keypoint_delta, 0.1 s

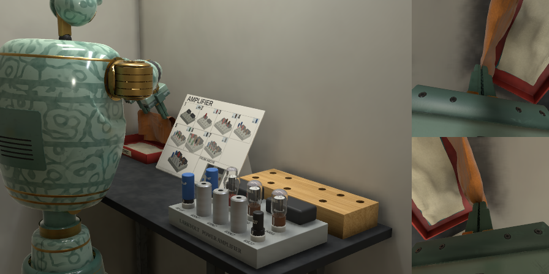R -166 464 2262, 37 88 30, 69 -48 55, 2. L -252 465 2375, 38 88 29, -68 48 -55, 2. Base. Camera 624, 0 24 97, 100 0 0

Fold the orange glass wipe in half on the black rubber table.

R500500500497502497503498502 L500500500497502498503498503 B500500500
